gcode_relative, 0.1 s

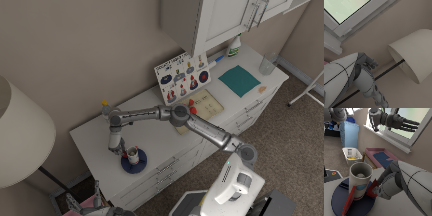R 622 134 106, -27 -4 -96, -40 92 7, 0, tips 17 41 134, 18 56 136, 7 48 67, -11 47 60. L 545 406 320, 94 -35 5, -34 -94 -3, 104, tips 9 10 133, 25 -112 135, 7 -113 135, -11 -113 131. Base. Camera 139 393 1333, 35 -43 -83, -76 -65 2

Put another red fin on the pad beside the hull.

T1 G91 G1 X-1.2 Y-0.4 Z-1.6 A0.4 B-1.1 C0.0 S0.4
